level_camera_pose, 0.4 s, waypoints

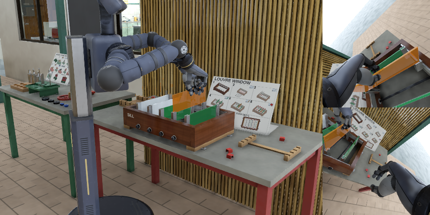R 142 352 1428, 0 100 0, 81 0 59, 20, tips 16 29 124, 24 64 126, 6 65 125, -10 40 66, -21 39 59. L 152 436 1790, 4 100 -1, -72 4 69, 0, tips 15 -39 124, 24 -54 126, 7 -54 126, -10 -42 56, -22 -41 51. Base. Camera 683, 0 28 96, 100 1 0
R535588607500600500581500559020t500500500i500500500m500500500r500500500l500500500 L538609698504600499428504569000t500500500i500500500m500500500r500500500l500500500 B500500500

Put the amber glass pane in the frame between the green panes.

Ri500501499 L538611697504600499428504569000t502486494i498507497m499508496r499500501l501501501
